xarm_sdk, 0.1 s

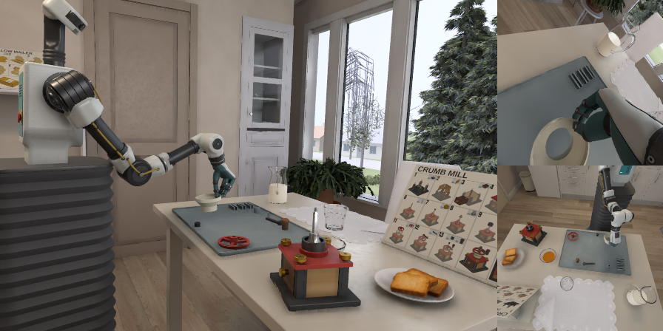R 568 -124 844, -25 -5 -97, 95 18 -26, 0, tips 15 39 124, 23 53 125, 6 52 125, -10 41 57, -21 40 52. Base. Camera -186 -1308 1143, 60 79 -12, 80 -60 3
arm.set_servo_cartesian([567.7, -123.6, 843.9, -165.2, 0.2, 100.6])
arm.set_gripper_position(0)
arm.move_thumb(15.4, 39.0, 123.8)
arm.move_index(23.2, 53.5, 125.1)
arm.move_middle(6.1, 51.9, 124.9)
arm.move_ring(-9.8, 41.3, 56.9)
arm.move_little(-21.3, 40.3, 51.9)
base.move(0.0, 0.0, 0.0)

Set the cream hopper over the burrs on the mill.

arm.set_servo_cartesian([568.7, -126.2, 843.4, -165.1, 0.1, 100.6])
arm.move_thumb(16.5, 52.7, 118.7)
arm.move_index(21.7, 46.6, 122.3)
arm.move_middle(5.7, 46.8, 122.3)
arm.move_ring(-10.2, 42.5, 55.8)
arm.move_little(-21.2, 40.9, 51.3)
base.move(12.3, -34.5, -2.5)
